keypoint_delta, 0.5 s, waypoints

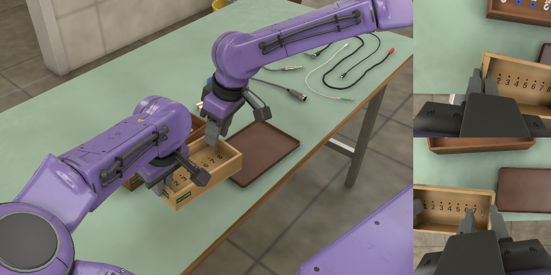R 14 562 668, -17 98 12, 56 0 83, 30. L -99 603 561, -11 96 25, 73 -9 68, 10. Camera 734, -1 65 76, 100 1 0

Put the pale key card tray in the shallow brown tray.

R559440530502500500502500500 L520500526493501491507499505
